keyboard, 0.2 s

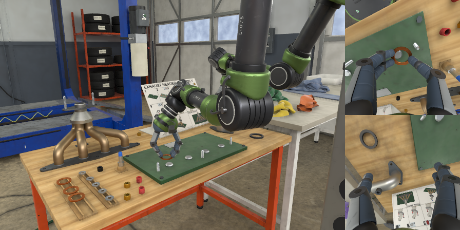R 276 271 1267, 0 100 0, -88 0 -48, 126, tips 0 -75 146, 12 74 147, -12 74 147. L -30 377 888, -1 100 0, -98 -1 -21, 28, tips 0 20 146, 12 -25 147, -12 -25 147. Base. Camera 453, 0 25 97, 100 1 0

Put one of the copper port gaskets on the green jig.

L> d1 f1 w3 e1 x15
